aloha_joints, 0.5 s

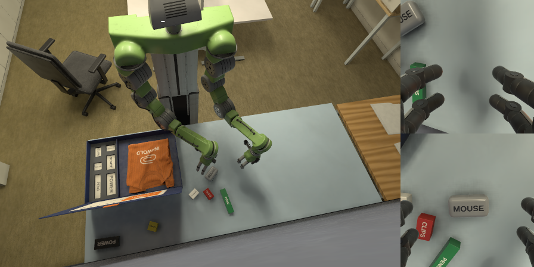R joints -41 2 35 67 132 132 40, 416 99 175, 0 0 -100, -68 73 0, 118, tips 18 -67 146, 18 67 147, -18 67 146, -18 -67 147. L joints 24 -11 47 74 62 -139 -43, 463 333 203, 7 -12 -99, -25 96 -14, 54, tips 18 35 147, 18 -35 147, -18 -35 147, -18 35 147. Torso joints 840. Base. Camera 795 -44 1459, -41 10 -91, 19 98 2
[0.421, -0.192, 0.819, 1.289, 1.080, -2.432, -0.750, 0.43, 0.018, 0.035, 0.147, 0.018, -0.035, 0.147, -0.018, -0.035, 0.147, -0.018, 0.035, 0.147, -0.724, 0.039, 0.619, 1.164, 2.301, 2.297, 0.706, 0.94, 0.018, -0.067, 0.146, 0.018, 0.067, 0.147, -0.018, 0.067, 0.146, -0.018, -0.067, 0.147, 0.840, 0.000, 0.000, 0.000]

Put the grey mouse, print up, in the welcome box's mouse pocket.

[0.416, -0.206, 0.828, 1.300, 1.081, -2.437, -0.742, 0.43, 0.018, 0.034, 0.146, 0.018, -0.035, 0.146, -0.018, -0.035, 0.146, -0.018, 0.035, 0.146, -0.722, 0.024, 0.627, 1.178, 2.299, 2.302, 0.701, 0.94, 0.018, -0.067, 0.146, 0.018, 0.067, 0.147, -0.018, 0.067, 0.146, -0.018, -0.067, 0.147, 0.840, 0.029, 0.034, 0.002]
